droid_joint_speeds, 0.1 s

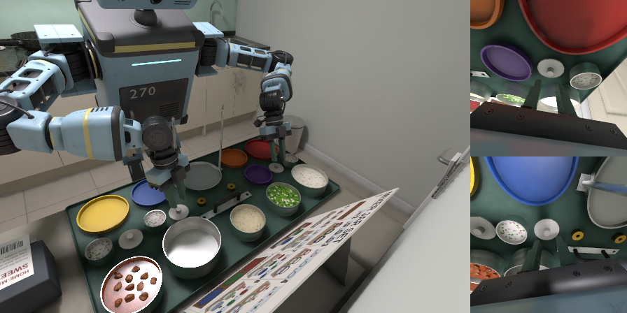R joints 105 36 -93 106 -107 76 -129, 512 -125 62, 23 9 -97, -36 93 0, 30. L joints 100 63 -93 118 56 -62 54, 520 282 61, 49 -8 -87, 17 99 0, 30. Torso joints 451. Base. Camera 953 -313 572, -60 53 -59, 61 79 9

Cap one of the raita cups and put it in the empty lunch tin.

[-0.14, -0.03, -0.08, -0.08, -0.15, -0.14, -0.01, 0.73, 0.00, 0.01, 0.00, 0.01, 0.00, 0.01, 0.00, 0.73, 0.000, 0.000, 0.000, 0.00]
